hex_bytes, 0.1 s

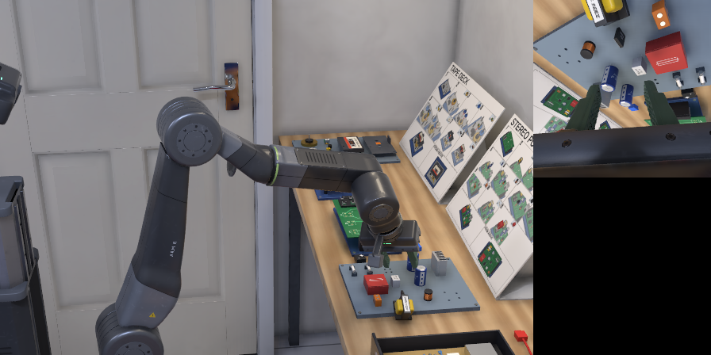R 270 831 1381, 33 85 41, -92 19 34, 48. Base. Camera 1728, 0 42 91, 100 1 0

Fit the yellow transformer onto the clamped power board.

83B7D97EF7A67DD9F78F3800800800
